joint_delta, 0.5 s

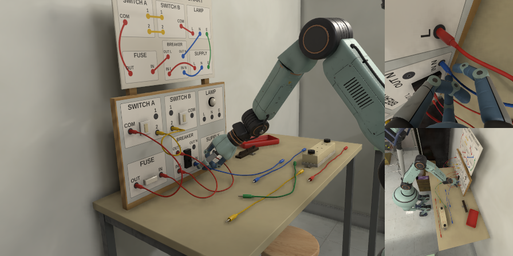R joints 10 17 113 106 29 83, 599 4 56, 71 32 -63, -71 27 -65, 26, tips 0 28 99, 15 8 146, -15 8 146. Torso joints 92. Base. Camera -84 804 425, 65 -73 -21, -75 -66 -6

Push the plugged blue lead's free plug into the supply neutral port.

R487385579545354549499t500500502i500500500m500499499
